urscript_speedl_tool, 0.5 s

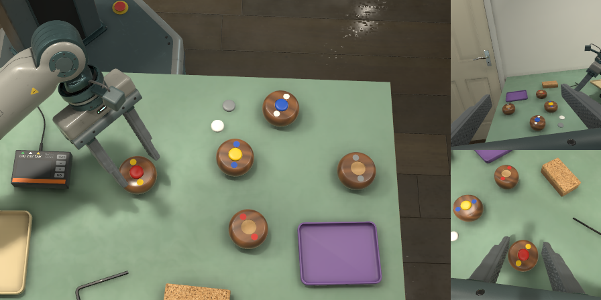R -129 1042 372, 35 87 -36, -72 1 -69, 60. L 168 850 727, -5 15 -99, -100 -4 5, 128. Camera 1130, 2 93 36, 100 -2 0

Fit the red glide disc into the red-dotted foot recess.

speedl(in_tool([-0.008, 0.001, 0.008, -0.02, -0.04, 0.01]), a=5) # right
rq_move(135) # right
speedl(in_tool([0.000, 0.000, 0.000, 0.00, 0.00, 0.00]), a=5) # left
rq_move(0) # left
